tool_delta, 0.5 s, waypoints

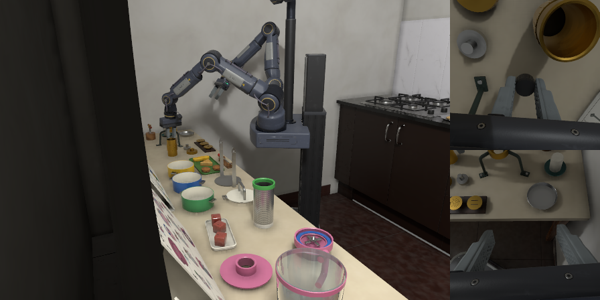R -80 329 2107, -57 77 -29, -45 0 90, 80. L -311 499 1763, -6 100 6, -82 -2 -57, 24. Base. Camera 572, -1 31 95, 100 3 0

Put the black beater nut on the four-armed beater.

R500500500 L524473432504483406476
